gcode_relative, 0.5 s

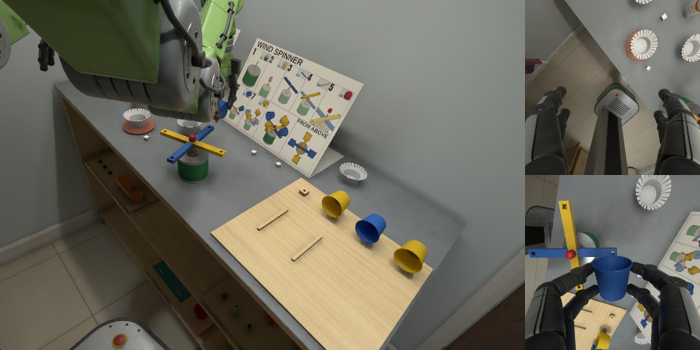R 550 84 181, -1 0 -100, 98 21 -1, 49, tips 19 -32 146, 18 32 146, -18 28 146, -18 -28 146. L 374 396 233, 0 0 -100, 64 -77 0, 126, tips 18 74 147, 18 -74 147, -18 -74 147, -18 74 147. Base. Camera -10 -399 568, 67 38 -63, 57 -81 12

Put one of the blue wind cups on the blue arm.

T1 G91 G1 X-2.5 Y15.6 Z-8.0 A-0.4 B-0.3 C0.0 S45.9
